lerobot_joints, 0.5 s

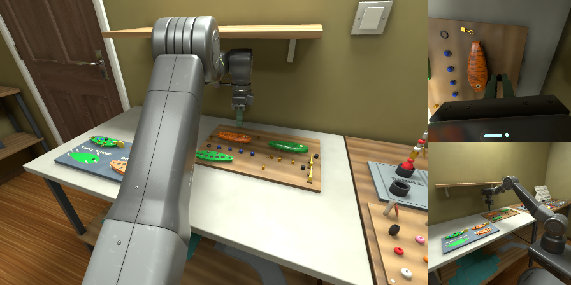R joints -11 61 34 0 84 -88, 769 71 62, 0 0 -100, 99 16 0, 11. Torso joints 338. Base. Camera 67 -121 421, 78 34 -53, 38 -93 -3
{"j1.pos": -11.0, "j2.pos": 61.1, "j3.pos": 34.2, "j4.pos": -0.1, "j5.pos": 84.4, "j6.pos": -87.9, "grip.pos": 10, "t1.pos": 337.8, "forward.pos": 0.0, "left.pos": 0.0, "turn_left.pos": 0.0}

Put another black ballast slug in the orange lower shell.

{"j1.pos": -22.2, "j2.pos": 47.3, "j3.pos": 59.7, "j4.pos": 0.1, "j5.pos": 72.8, "j6.pos": -79.9, "grip.pos": 7, "t1.pos": 337.8, "forward.pos": -0.1, "left.pos": 0.0, "turn_left.pos": 0.0}
